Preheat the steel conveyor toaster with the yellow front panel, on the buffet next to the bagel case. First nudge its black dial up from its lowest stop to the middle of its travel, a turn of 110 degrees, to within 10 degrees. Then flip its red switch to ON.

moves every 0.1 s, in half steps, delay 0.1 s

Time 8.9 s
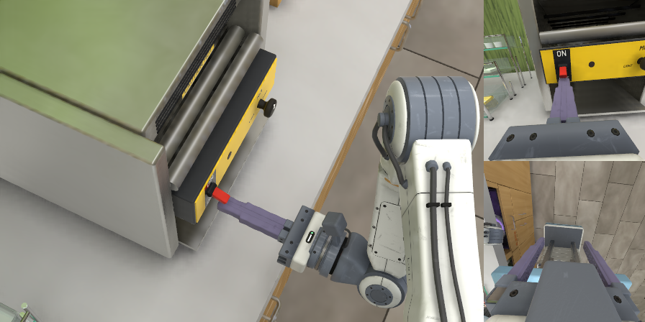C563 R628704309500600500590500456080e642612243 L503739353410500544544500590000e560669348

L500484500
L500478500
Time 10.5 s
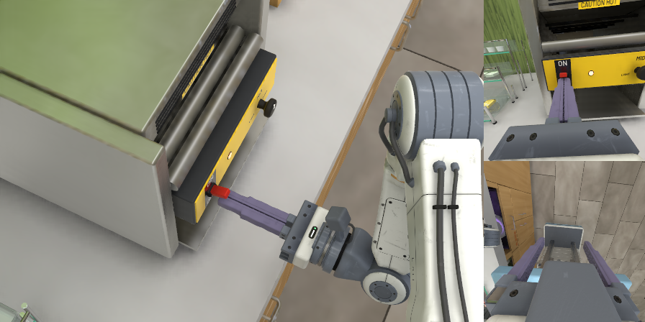C563 R628704309500600500590500456080e642612243 L505734352410500544544500590031e563664346

L574516463500500500540
L579516462500500500540
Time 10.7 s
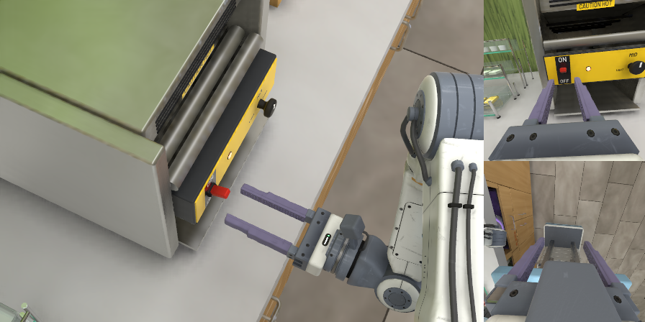C563 R628704309500600500590500456080e642612243 L511735349410500544544500590070e572667346

L574516463
L560512471
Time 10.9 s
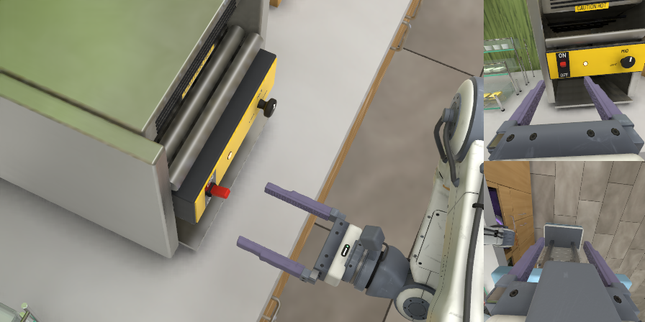C563 R628704309500600500590500456080e642612243 L518737346410500544544500590080e582669345

L542510478
hold
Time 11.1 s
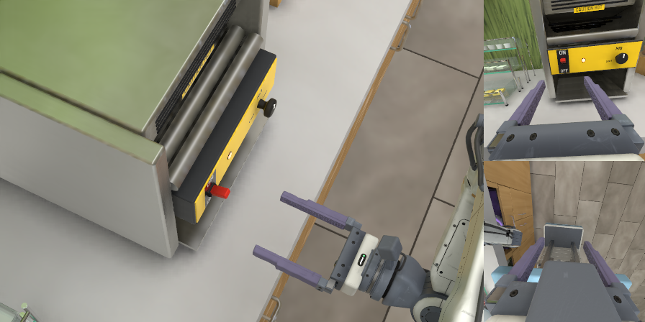C563 R628704309500600500590500456080e642612243 L522738344410500544544500590080e589670343

L510502494
hold
